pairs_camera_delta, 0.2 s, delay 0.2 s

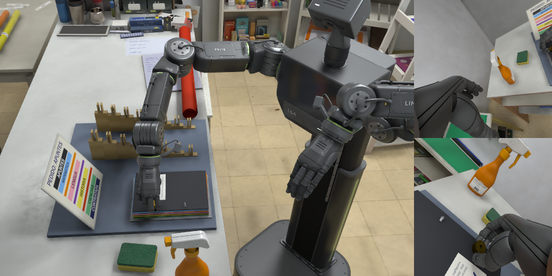R -144 183 1202, -3 74 67, 4 67 -74, 15, tips 11 25 104, 20 53 105, 5 53 104, -8 34 53, -17 33 48. L 216 91 940, -1 75 66, 75 -43 50, 81, tips 13 10 103, 18 -89 104, 3 -90 105, -11 -90 102, -24 -88 86. Base. Camera 990, 1 -75 -66

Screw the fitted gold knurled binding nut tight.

R: position x=+2 y=+1 z=+0 rotation rx=-1.8 ry=+39.5 rz=+34.1 grip=-15 thumb thumb_x=+3 thumb_y=+12 thumb_z=-3 index index_x=-1 index_y=-5 index_z=-1 middle middle_x=+0 middle_y=-4 middle_z=-1 ring ring_x=+0 ring_y=+0 ring_z=-3 little little_x=+0 little_y=+0 little_z=-3 | L: position x=+0 y=+2 z=-1 rotation rx=+0.1 ry=+0.0 rz=+0.0 | base forward=+0 left=+0 turn_left=+0.0
